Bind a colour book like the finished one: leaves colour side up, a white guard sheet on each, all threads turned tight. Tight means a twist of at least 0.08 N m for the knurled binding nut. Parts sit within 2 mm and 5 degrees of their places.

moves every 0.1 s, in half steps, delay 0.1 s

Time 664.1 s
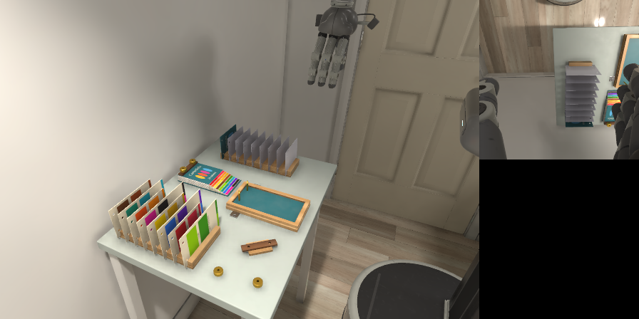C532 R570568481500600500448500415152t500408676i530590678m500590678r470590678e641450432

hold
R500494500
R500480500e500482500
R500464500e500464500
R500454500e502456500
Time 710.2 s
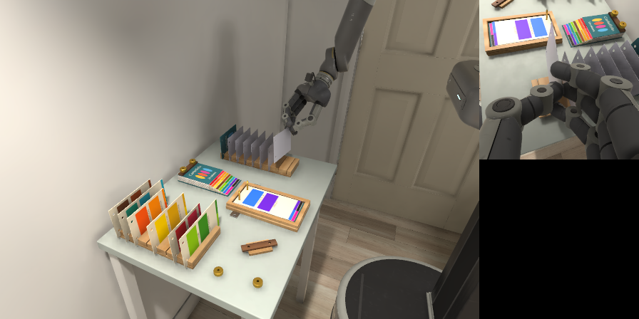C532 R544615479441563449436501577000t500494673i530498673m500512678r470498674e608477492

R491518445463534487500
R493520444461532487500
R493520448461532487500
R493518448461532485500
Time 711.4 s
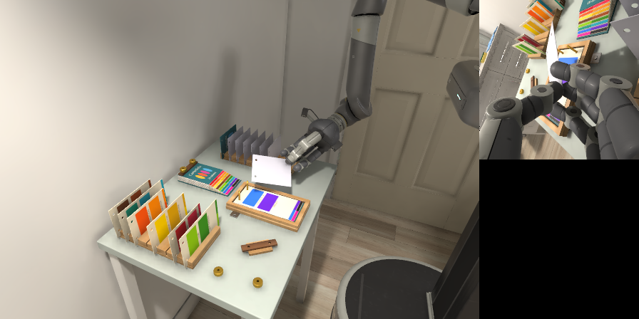C532 R539625446421539453505580559000t500494674i530498673m500512678r470498674e602500499

R494510452459530486500
R494508452459530486500
R492506455461530487500
R492506457465528487500i500499500m500480491
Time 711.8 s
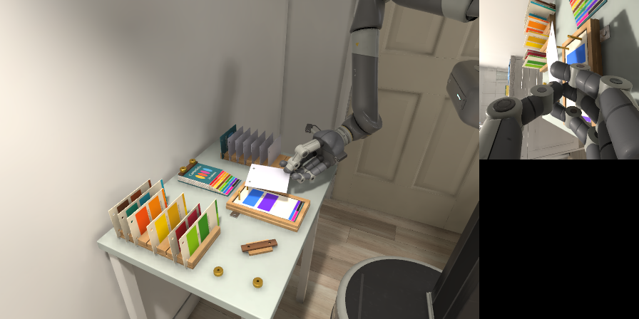C532 R537627436415534460525593527000t500494674i530498673m500512678r470498674e600510500

R493508463471524489500
R494512472479518492500
R496512480486512495500
R499508490
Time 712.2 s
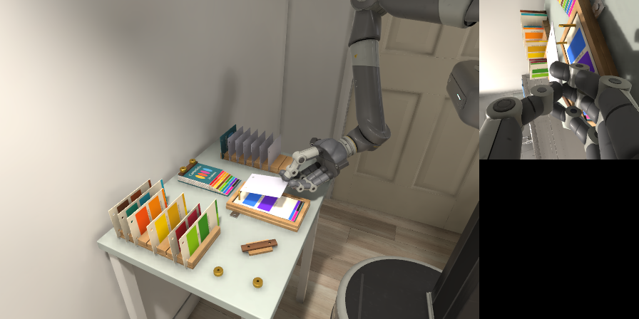C532 R536629428411533468535594502000t500494674i530497673m500511678r470498674e598521500

hold
R500500500500500500500
hold
R498500502
R492500505
R485502507502502498500
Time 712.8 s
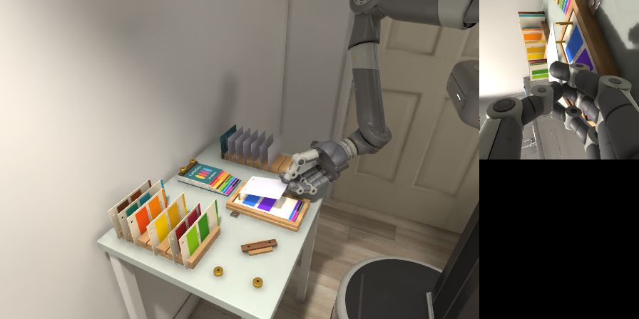C532 R535629428411533469535594501000t500494674i530497673m500511678r470498674e597521500

R483506510
R485508507502502500500
R490510505500502500500
R494510503t500513494m500479491r500499500
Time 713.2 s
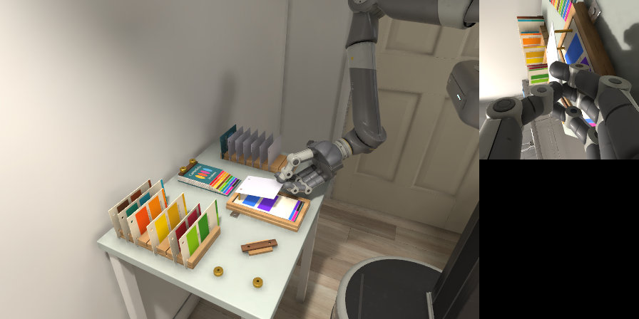C532 R532631430411534470535594502000t500494674i530497673m500511678r470498674e596522499

R500510500
R502510500500500498500
R498510500497500492500
R496508500495500486500
